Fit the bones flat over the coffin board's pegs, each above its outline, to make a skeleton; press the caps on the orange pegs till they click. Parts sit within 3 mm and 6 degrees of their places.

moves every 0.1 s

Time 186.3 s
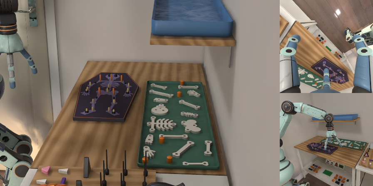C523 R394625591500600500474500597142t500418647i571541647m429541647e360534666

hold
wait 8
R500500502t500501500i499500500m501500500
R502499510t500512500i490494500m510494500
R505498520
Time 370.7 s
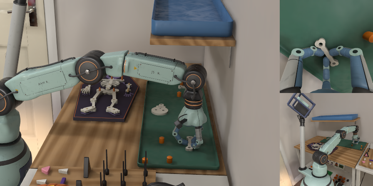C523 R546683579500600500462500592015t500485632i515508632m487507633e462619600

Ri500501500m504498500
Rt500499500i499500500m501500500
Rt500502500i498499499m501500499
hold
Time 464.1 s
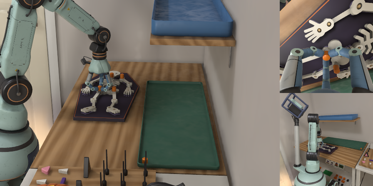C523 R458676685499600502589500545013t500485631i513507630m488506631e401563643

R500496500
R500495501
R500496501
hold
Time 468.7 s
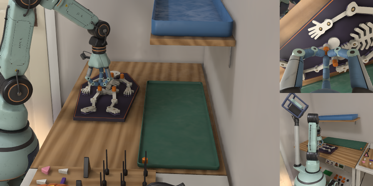C523 R458670685499600500589501545007t500488632i509506633m490505633e398563641

Rt500504500i495497500m505498500
Rt500504501i495497500m505498500
Rt500504500m504497499
R500502500t500505500i497498499m504498499
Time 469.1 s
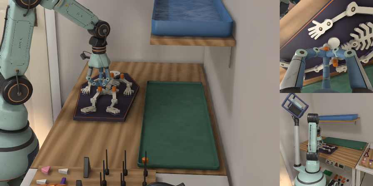C523 R458670685499600500589501545000t500492633i506504634m493504634e398563641

R500505500t500502498i496498497m504498497
R500508500t500502498i495497497
R500511500
R500514500
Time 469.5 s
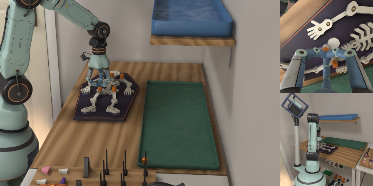C523 R458671685500600500589500545000t500492632i506503632m494504632e399563641

R500517499
R500518499
hold
R499514499
R499508499m504498501
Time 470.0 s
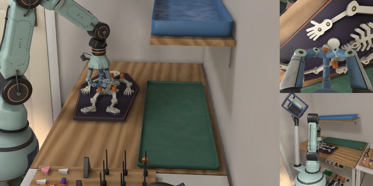C523 R458672685500600501589500545000t500491630i506503631m494504631e399563641

R500502499
R500497499
R500496499t500501500i497499499m502499499
R500497499t500496500i503502499m497502499
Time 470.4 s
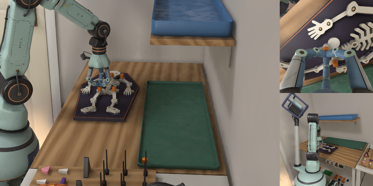C523 R458670685499600500589501545000t500491633i506503634m494503634e398563641

Rt500490501i510506499m491506499
Rt500489500i511507499m489506500
Rm491505500
Ri505503500
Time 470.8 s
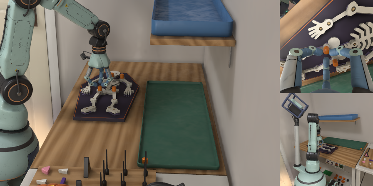C523 R458670685499600500589501545021t500481633i516509633m484509633e398563641

hold
hold
R500503501
R500509501501500500500
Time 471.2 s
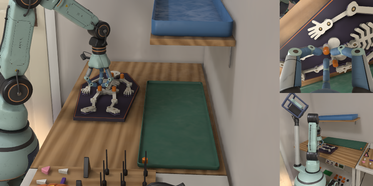C523 R458671685499600500589501545025t500479633i518510633m482510632e399563641

R500511500502500501500
R501508500
R500505500
hold
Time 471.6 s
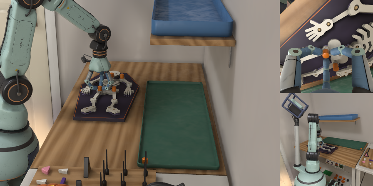C523 R458674685498600502589501545025t500479633i518510633m482510632e400563642

hold
Rt500506500i495498500m504498500
hold
Rt500505500i495497500m504498500
Rt500499500i496497500m504498500
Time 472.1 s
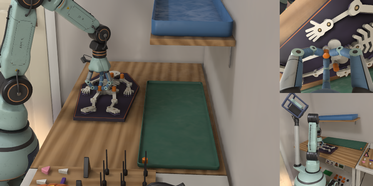C523 R458674685498600502589501545017t500484633i514508633m485508633e400563642

Rt500499499i498498500m504498500
Ri500500499m504497500
Rt500503499i498499498m501499499
Rt500503499
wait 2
Rt500501499
hold
R500499500
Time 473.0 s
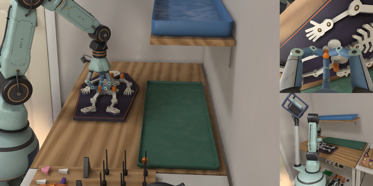C523 R458674685498600502589501545015t500484633i513508633m487507633e400563642

R500497500
R500496500
R500496500
hold
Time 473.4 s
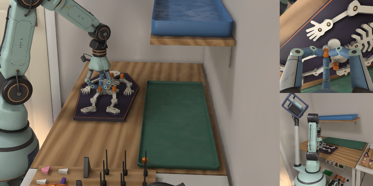C523 R458673685499600502589500545015t500484633i513507633m487507633e400563642

hold
Rm501500499
hold
Ri499499500
Ri500499500
Rt500499500i501501500m499500500
Rt500496500i503502500m497502501
Rt500495500i504503500m495502501
Rt500497500i504502500m496502500
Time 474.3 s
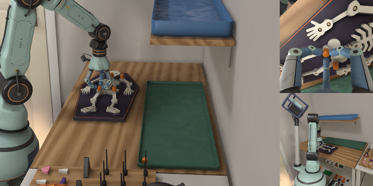C523 R458673685498600502589501545022t500480632i515509633m484509633e400563642

hold
Ri502501500
R500499500m499501500
R500495500
R501491498
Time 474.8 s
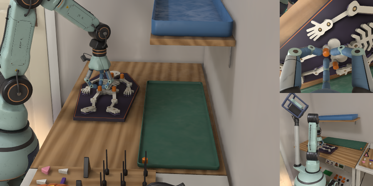C523 R458672685498600502589501545025t500480632i518510633m482510632e399563641

R503490492
R506491485
R510496472
R513503460
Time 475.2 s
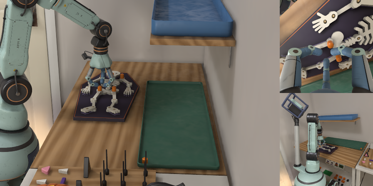C523 R460669678498600502589501545025t500480632i518510633m482510632e396562640

R515509454
R517513452499501499500
R517510451
R517506450
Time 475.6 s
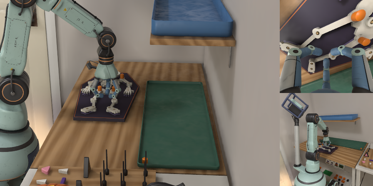C523 R468673657499600502590500545025t500480632i518510633m482510632e397562642

R517503451
R517501450
R517501450
R517501450
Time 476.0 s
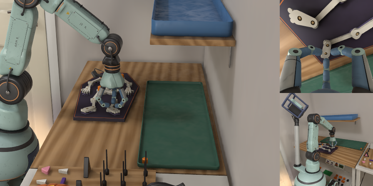C523 R475673635499600502590500545025t500480632i518510633m482510632e403564642

R517501450
R517502450
R518502449499501500500
R518501451
